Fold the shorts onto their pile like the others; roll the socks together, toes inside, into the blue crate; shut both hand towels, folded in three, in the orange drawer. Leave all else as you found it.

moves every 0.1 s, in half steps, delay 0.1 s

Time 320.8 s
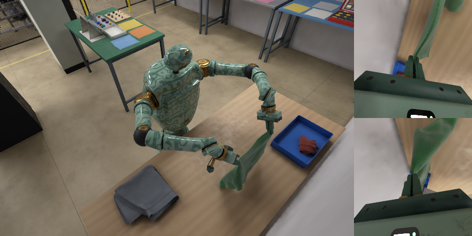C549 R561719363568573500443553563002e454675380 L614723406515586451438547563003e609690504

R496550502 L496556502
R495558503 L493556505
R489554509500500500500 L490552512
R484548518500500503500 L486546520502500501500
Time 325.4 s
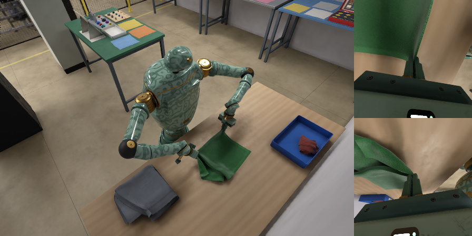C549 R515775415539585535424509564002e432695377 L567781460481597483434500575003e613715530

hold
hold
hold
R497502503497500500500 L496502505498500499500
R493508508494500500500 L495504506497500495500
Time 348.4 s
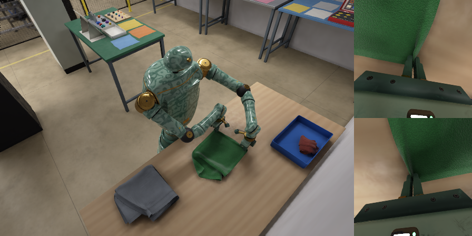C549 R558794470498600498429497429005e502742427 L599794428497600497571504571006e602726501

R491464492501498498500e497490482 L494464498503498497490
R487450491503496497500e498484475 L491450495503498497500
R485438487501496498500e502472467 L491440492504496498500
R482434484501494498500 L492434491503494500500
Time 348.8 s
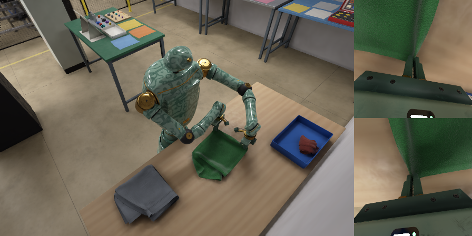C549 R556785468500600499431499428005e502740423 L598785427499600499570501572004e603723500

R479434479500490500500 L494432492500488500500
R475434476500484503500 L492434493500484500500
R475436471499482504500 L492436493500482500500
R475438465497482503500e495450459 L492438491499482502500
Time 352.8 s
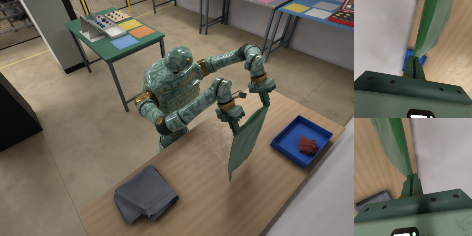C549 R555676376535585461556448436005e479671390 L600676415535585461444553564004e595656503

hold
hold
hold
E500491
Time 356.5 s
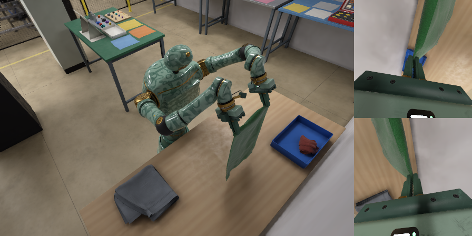C549 R555676376535585461556448436005e479671390 L600676415535585461444552564004e595656503

hold
hold
hold
R500500500 L500500500
R501506498 L501508498
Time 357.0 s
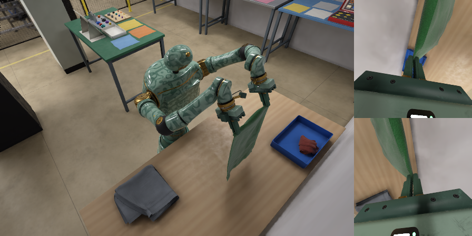C549 R555676376535585461556448436005e479671390 L600676415535585461444552564004e595656503

R504516495 L504518495
R504530493500498500500 L508528494
R505540491 L508538494
R504548495 L503550497502500501500
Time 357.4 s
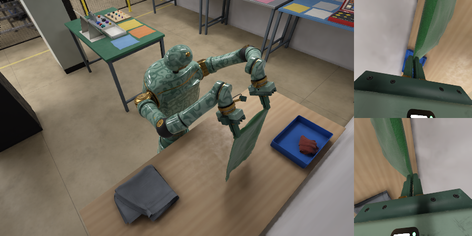C549 R556681375535585461556448436005e479674389 L601681414535585461444552564004e596658503

R499556502502500504500 L499556502503500503500
R492558509503500505500 L492558509505498504500
R488558514506500505500e492534488 L488556514505498504500
R482554518506500505500 L483552520505500504500
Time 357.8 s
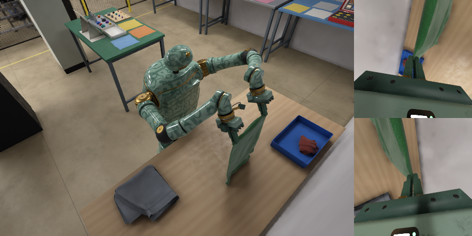C549 R556693376533587463557450435005e477681386 L600693415533587463442550565004e599663503

R478548523505498504500 L479548524503500505500
R472546529503498503500 L474546530503500505500
R470544535505500504500 L469542534505500504500
R467542535 L467542535
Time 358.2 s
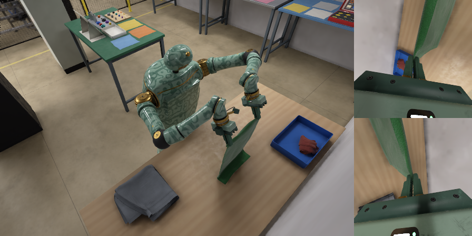C549 R551704381531589465559454434005e473687383 L596704420530589465441546566004e603666506

R467542535505500504500 L469542536505498504500
R469544534506500505500 L469542536506500505500
R470544532506500505500 L469542534506500505500
R469542534505498507500e487518494 L471542533506500505500
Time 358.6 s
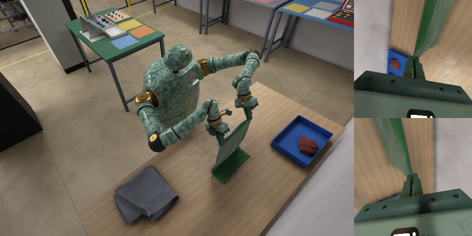C549 R545713388528590468560457432005e468690381 L589713428528590468440543568004e605668510

R469542534505498507500 L470542535506500505500
R471542533506500505500 L470542535505500507500
R469542534506500505500 L469542534505498507500
R469542534508500507500 L469542534506498505500
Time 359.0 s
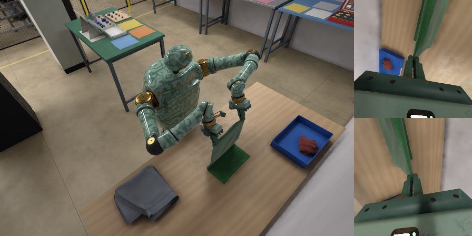C549 R538723395525592472561462431005e464694379 L583723435525592471439538569004e607671512

R469542534508500507500 L470542535506500505500
R469542534506500505500 L470542535508500507500
R470542535506500505500 L470542535508500507500
R469542534506500508500 L469542534506500505500
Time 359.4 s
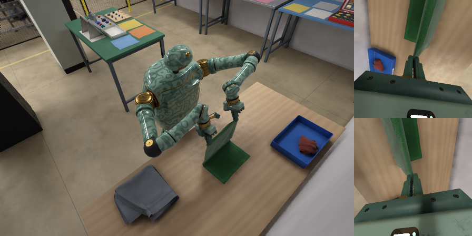C549 R532732403522594476563467429005e461697378 L576732442522595476437533570004e608673513

R469542534508500507500e494524500 L469542534508500507500
R470542535508500507500 L470542535509500508500
R469544534509500508500 L470544535509500508500
R470544532509500508500 L470544535509500508500
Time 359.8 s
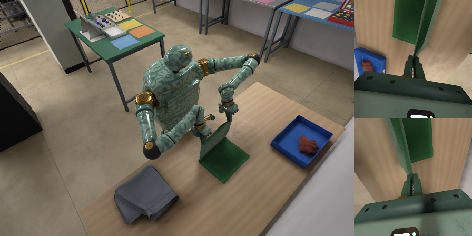C549 R525742410518597481564474428005e460701378 L570742449517597481436526572004e609677513

R470544532509500508500 L469542534509500508500
R469544534508500509500 L469542534509500508500
R469542534508500509500 L470542535509500508500
R470540535509500508500 L470542535509500508500
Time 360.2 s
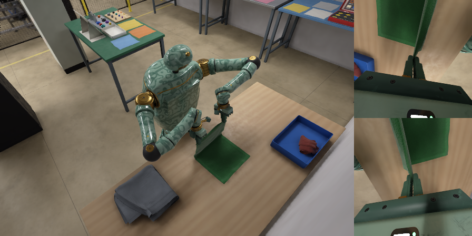C549 R519751417512598486565482426005e458706378 L563751456512598487435518573004e609681511

R469540536509500508500e495536503 L469542536509500508500
R466540537511500509500 L467540535511500509500
R466538537514500512500 L466538537512500513500
R469534534515500513500 L469532536514500515500
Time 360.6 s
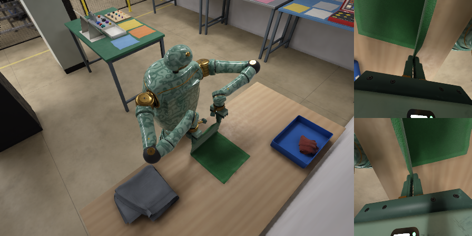C549 R512760425506600494566492425005e457713379 L557760464506600494434508574004e610686509

R471528531512500513500 L473526532514500512500
R478520526511500509500 L479520524511500509500
R484514518508500507500 L484514518508500507500
L491506511
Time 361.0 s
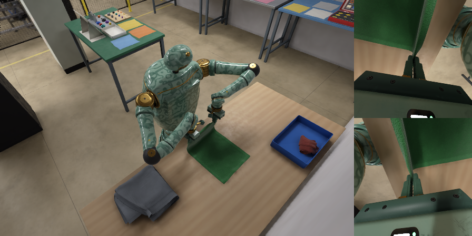C549 R507766431498600503566503425005e456718380 L552766470498600502433497575004e610691508

hold
R499498502502500501500
L500500500502500501500
hold
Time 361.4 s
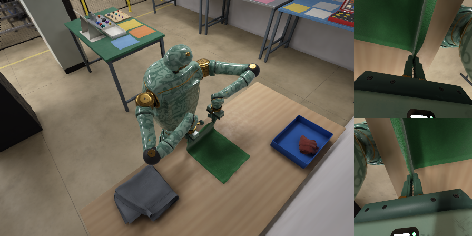C549 R506766432497600504566505425005e456718380 L551766471497600503433496575004e610692508

hold
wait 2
R498500499
hold
hold
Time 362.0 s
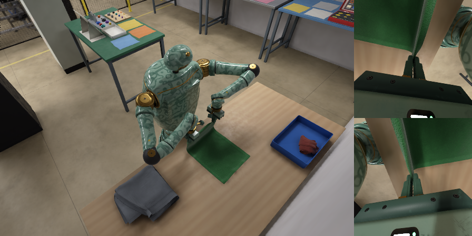C549 R506766431497600504566505425005e456718380 L551767471497600503433495574004e610692508

R500500500
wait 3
E500507
E500527
E500549
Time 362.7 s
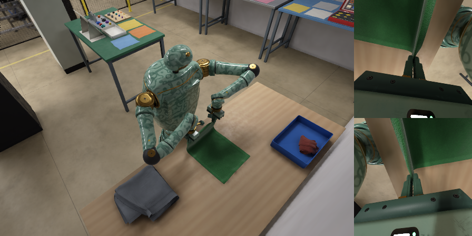C549 R506767431497600504566505425005e456718380 L551767471497600503433495574004e610692508

E500558
E500546
hold
hold
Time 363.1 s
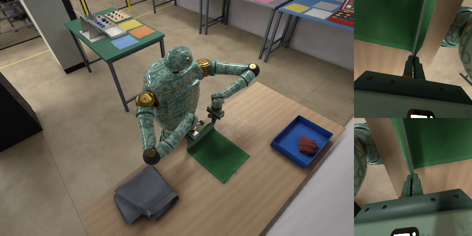C549 R506767431497600504566505425005e456718380 L551767471497600503433495574004e610692508

hold
hold
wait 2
R503502497 L503500497503502500500
R505504491502500501500 L507504492503502503500
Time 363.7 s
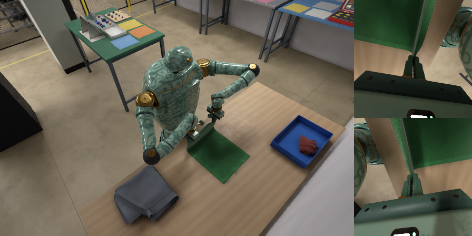C549 R506767431497600504566505425005e456718380 L551767471497600503433495574004e610692508

R509506487505500504500 L510508488505500504500
R513508482506500505500 L513510485505500504500
R515512479506500505500 L517512480506500505500
R517514477506500505500 L518514476506500505500
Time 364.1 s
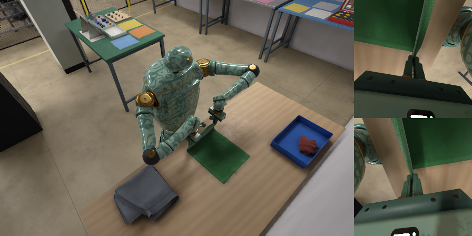C549 R508768428494600507566509425005e455719380 L553768468495600506434492575004e610694508

R520516477505500507500 L520516477508500507500
R520518477506500508500e506518505 L518516479508500507500
R518518479508500507500 L518518479508500507500
R517518480508500507500 L517520480509500508500
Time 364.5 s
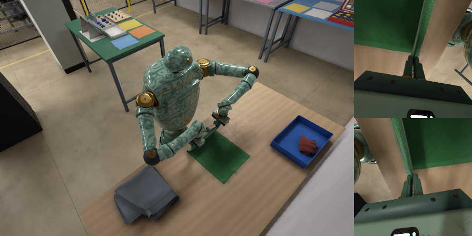C549 R512772423489599512566516426005e456722381 L557771463490599511435485574004e610697507

R517520480509500508500 L518520482509500508500
R517522480509500508500 L518520482509500508500
R516522482509500508500 L517522483509500508500
R516522482508500507500 L516524482509500508500
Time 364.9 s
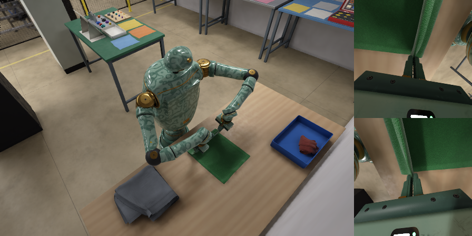C549 R516776419484597518564524427005e458725383 L561776458484597518436476573004e609701505

R516524482506500508500 L516524482509500508500
R516524482508500509500 L517524483509500508500
R516524485509500508500 L516524485509500508500
R514524483509500508500 L514524483509500508500
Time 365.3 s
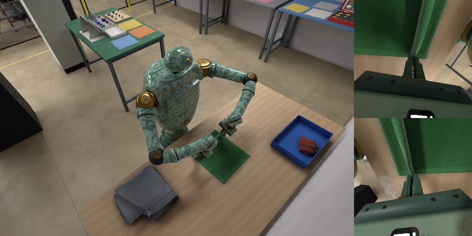C549 R520781415478594525563533429005e462727384 L565781454478594525438467571004e608705502

R514524483509500508500 L513524485510500506500
R513524485511500509500 L515526486511500509500
R512522486509500508500 L513524488509500508500
R510520488506500508500 L511520491508500507500
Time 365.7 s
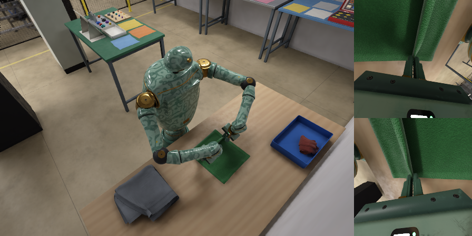C549 R523787411472591532560542432005e467730387 L568787451472591532440458568004e605710497

R507514492505500507500 L508514494506500505500
R504510495 L504510495505500504500
R501506498502500501500 L501506498
hold
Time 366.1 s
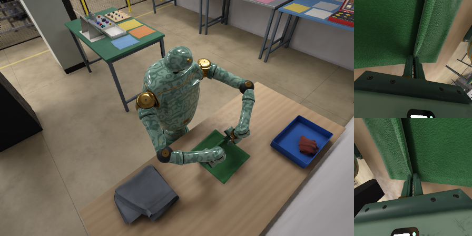C549 R525791409468588536558548434005e471731389 L570791449468588536442452566004e602714494

hold
hold
R498498499498500499508 L500498500498500499508
R500498500495500496510 L500498500495500496510
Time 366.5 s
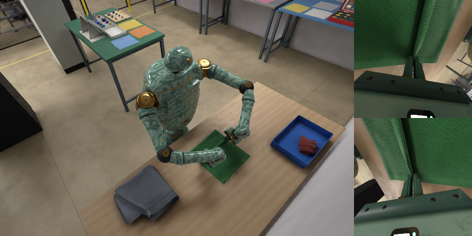C549 R525791409468588536558548434005e471731389 L570791449469588535442453566004e602714494

R499498502492500493504 L499498502492500493504
R499496502491500489500 L499498502489500491500
R500498500489500488503 L500496500488500490507
R500498500486500488511 L501496498486500488512
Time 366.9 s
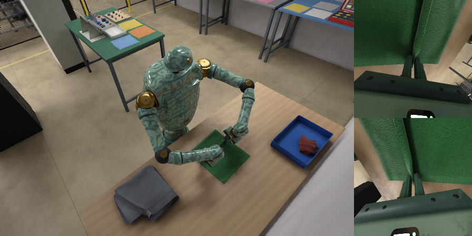C549 R525791409474592530561540431009e469732388 L570791449473592530439460569008e604713496

R501500498485500487500 L503500497485500487500
R505500497485500487500 L504500495485500487500
R509502492485500487500 L507500492485500487500
R512502486486500485500e486514504 L510502488485500487500
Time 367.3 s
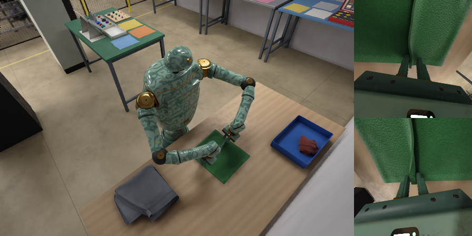C549 R526791408483597520564526428020e465732387 L570791448482597519436474573020e606711499

R514504483486500485500 L516504482486500485500
R517504480485500487500 L518504479486500485500
R521502479485500487500 L520502477485500487500
R522500477486500488500 L522502477486500488500
